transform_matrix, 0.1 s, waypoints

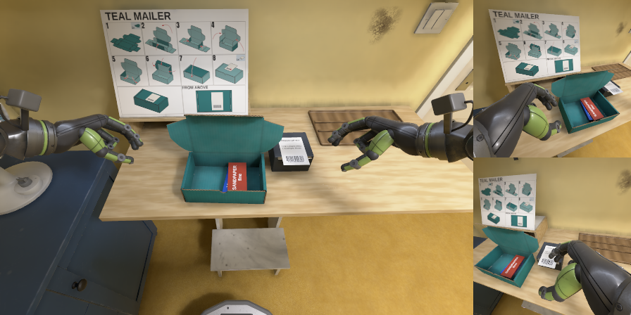R 416 -230 1067, 0 64 -77, 100 0 0, 62, tips 15 8 125, 24 85 126, 6 85 125, -10 40 66, -21 39 59. L 416 230 1070, 0 -64 -77, -100 0 1, 30, tips 14 -25 124, 24 -69 126, 6 -69 125, -10 -40 66, -22 -39 59. Base. Head 0 49. Camera 96 0 1411, 66 0 -75, 0 -100 0
right matrix: -0.001 1.000 0.004 0.416 0.769 -0.002 0.640 -0.230 0.640 0.003 -0.769 1.067; gripper: 0.062; thumb: 0.015 0.008 0.125; index: 0.024 0.085 0.126; middle: 0.006 0.085 0.125; ring: -0.010 0.040 0.066; little: -0.021 0.039 0.059
left matrix: 0.006 -1.000 -0.004 0.416 -0.771 -0.002 -0.637 0.230 0.637 0.007 -0.771 1.070; gripper: 0.030; thumb: 0.014 -0.025 0.124; index: 0.024 -0.069 0.126; middle: 0.006 -0.069 0.125; ring: -0.010 -0.040 0.066; little: -0.022 -0.039 0.059
base: 0.000 0.000 0.000
head: 0.000 0.849

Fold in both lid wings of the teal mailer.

right matrix: 0.019 1.000 0.015 0.495 0.677 -0.024 0.736 -0.188 0.736 -0.004 -0.677 1.071; gripper: 0.032; thumb: 0.015 0.024 0.125; index: 0.024 0.071 0.126; middle: 0.006 0.071 0.125; ring: -0.010 0.040 0.065
left matrix: -0.003 -1.000 -0.009 0.502 -0.682 0.009 -0.731 0.232 0.731 0.004 -0.682 1.072; gripper: 0.031; thumb: 0.015 -0.025 0.124; ring: -0.010 -0.040 0.065; little: -0.021 -0.039 0.057
head: -0.011 0.847
